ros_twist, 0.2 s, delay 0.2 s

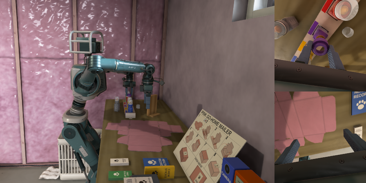R 434 -416 1081, 0 0 -100, 0 -100 0, 110. L 352 319 972, 0 -1 -100, 92 40 0, 38. Base. Camera 283 -1680 1424, 7 98 -21, 100 -6 4

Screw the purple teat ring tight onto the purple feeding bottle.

right_twist: {linear: {x: 0.000, y: 0.000, z: 0.000}, angular: {x: 0.00, y: 0.00, z: 0.00}}
right_gripper: {position: 0.110}
left_twist: {linear: {x: 0.001, y: 0.000, z: -0.042}, angular: {x: -0.03, y: -0.02, z: 0.34}}
left_gripper: {position: 0.028}
cmd_vel: {linear: {x: 0.000, y: 0.000}, angular: {z: 0.00}}
